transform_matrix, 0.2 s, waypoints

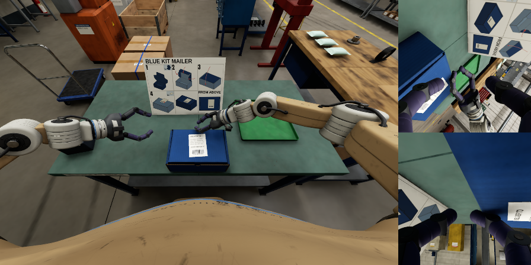R 465 -12 104, 26 70 -67, -94 34 -2, 15, tips 0 -17 146, 0 14 147. L 410 186 197, 51 -68 -53, 70 -2 71, 50, tips 0 33 146, 0 -33 147. Base. Head -2 56. Camera 85 -1 614, 55 -2 -83, -4 -100 0
right matrix: -0.216 -0.940 0.263 0.465 -0.633 0.340 0.696 -0.012 -0.744 -0.016 -0.668 0.104; gripper: 0.015; thumb: 0.000 -0.017 0.146; index: 0.000 0.014 0.147
left matrix: 0.495 0.702 0.512 0.410 0.734 -0.022 -0.679 0.186 -0.465 0.712 -0.526 0.197; gripper: 0.050; thumb: 0.000 0.033 0.146; index: 0.000 -0.033 0.147
base: 0.000 0.000 0.000
head: -0.038 0.984

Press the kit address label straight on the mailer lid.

right matrix: -0.213 -0.940 0.267 0.456 -0.636 0.341 0.693 -0.012 -0.742 -0.022 -0.670 0.103; gripper: 0.014; thumb: 0.000 -0.018 0.146; index: 0.000 0.013 0.147
left matrix: 0.496 0.701 0.513 0.411 0.734 -0.023 -0.679 0.186 -0.464 0.713 -0.526 0.197; thumb: 0.000 0.033 0.147
